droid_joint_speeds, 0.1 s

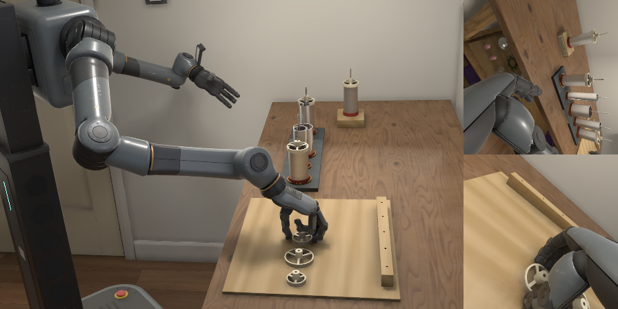R joints -34 48 16 96 28 -43 44, 323 -672 25, 0 -1 -100, 69 -73 1, 45, tips 17 13 124, 26 75 125, 6 75 125, -13 40 67. L joints 42 34 -49 38 -43 67 -161, 632 95 137, -33 -94 3, -68 26 68, 96, tips 17 13 122, 29 -106 123, 6 -107 125, -18 -107 121. Torso joints 680. Base. Camera -513 -1656 821, 50 76 -41, 81 -58 -8

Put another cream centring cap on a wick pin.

[0.00, 0.00, 0.00, 0.00, 0.00, 0.00, 0.00, 0.69, -0.001, 0.012, 0.000, 0.000, 0.000, 0.000, 0.000, 0.000, 0.000, 0.000, 0.000, 0.000, 0.00, 0.00, 0.00, 0.00, 0.00, 0.00, 0.00, 0.00, 0.000, 0.000, 0.000, 0.000, 0.000, 0.000, 0.000, 0.000, 0.000, 0.000, 0.000, 0.000, 0.000, 0.000, 0.000, 0.00]
